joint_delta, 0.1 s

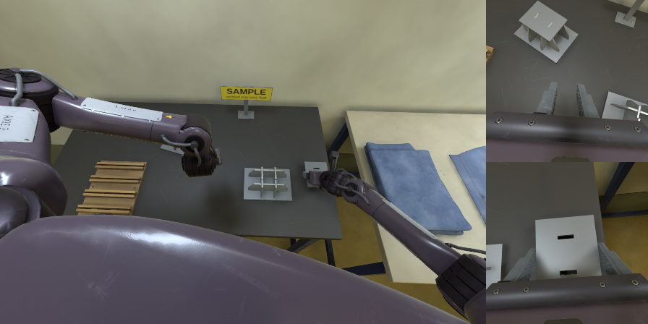R joints 34 31 -70 66 -13 -28 -112, 586 -155 843, 56 14 -82, 26 -97 1, 92. L joints 73 52 -107 118 -71 -59 5, 435 254 1017, 50 29 -82, 50 -87 0, 30. Torso joints 931. Base. Camera 120 20 1625, 48 15 -87, 29 -96 0

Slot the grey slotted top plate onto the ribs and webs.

R501506503513494493504490 B500500500
